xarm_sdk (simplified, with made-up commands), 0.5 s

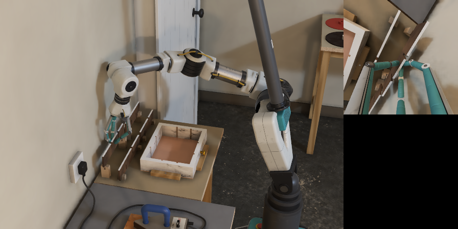R 688 211 922, 24 3 -97, 97 9 24, 0, tips 0 -9 197, 4 3 199, -2 2 200. Camera -115 1712 2112, 29 -79 -53, -94 -34 0
arm.set_servo_cartesian([688.0, 210.7, 921.8, 166.2, -0.3, 95.2])
arm.set_gripper_position(0)
arm.move_thumb(0.0, -9.5, 197.0)
arm.move_index(3.8, 2.7, 198.6)
arm.move_middle(-2.2, 2.4, 199.6)

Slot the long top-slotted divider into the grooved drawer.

arm.set_servo_cartesian([644.4, 190.4, 959.3, 171.3, -5.1, 66.3])
arm.set_gripper_position(360)
arm.move_thumb(0.0, 27.9, 178.1)
arm.move_index(-42.8, -24.6, 164.7)
arm.move_middle(46.6, -27.2, 162.3)
